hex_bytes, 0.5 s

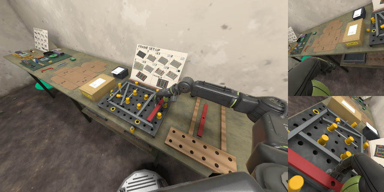R 109 492 418, -2 100 -1, -84 -1 55, 19, tips 15 31 124, 23 65 125, 6 65 125, -10 41 57, -22 41 52. L -473 212 120, 0 100 0, 18 0 -98, 96, tips 15 12 123, 21 -106 124, 4 -106 125, -13 -107 122, -28 -104 102. Base. Head -10 45. Camera 1391, 0 71 71, 100 0 0

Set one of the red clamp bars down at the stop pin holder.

7D57006B97FC8258C7F4C8008008008008008008008008008028237E67FC80C7F87FB801801800800800000800800800800800800800800800800800800800800800800800800800800
